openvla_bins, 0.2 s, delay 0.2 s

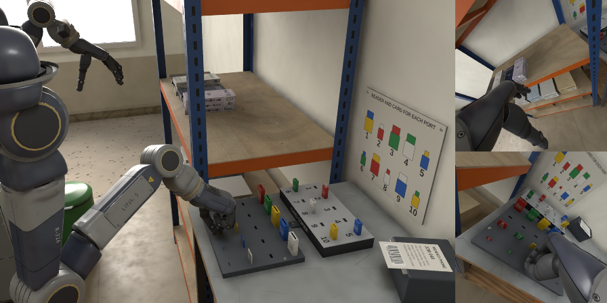R -22 182 915, 2 90 44, 97 -13 22, 0, tips 15 40 124, 17 51 125, 7 44 72, -10 40 64, -21 39 58. L -371 -197 1143, 2 90 44, -85 24 -46, 96, tips 15 12 123, 21 -106 124, 4 -106 125, -13 -107 122, -28 -104 102. Base. Camera 583, -2 -90 -44

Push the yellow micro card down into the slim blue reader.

129 120 124 128 128 128 0 128 128 128 128 128 128 128 128 127 128 128 127 128 128 127 128 128 128 128 128 128 255 128 128 128 128 128 128 128 128 128 128 128 128 128 128 128 128 128 128
